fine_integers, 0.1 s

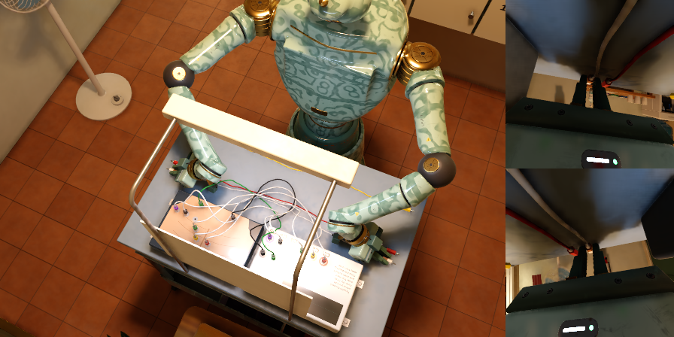R 540 -356 16, 4 -75 -66, 100 5 0, 12. L 534 367 16, 3 75 -66, -100 5 2, 12. Base. Camera 989 226 1429, -36 -22 -91, -43 90 -5
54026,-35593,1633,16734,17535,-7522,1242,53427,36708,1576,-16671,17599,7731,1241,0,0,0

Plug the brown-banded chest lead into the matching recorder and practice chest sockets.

54188,-35408,3473,16816,17521,-7477,38,53566,36474,3716,-16702,17620,7690,39,-16,1,0
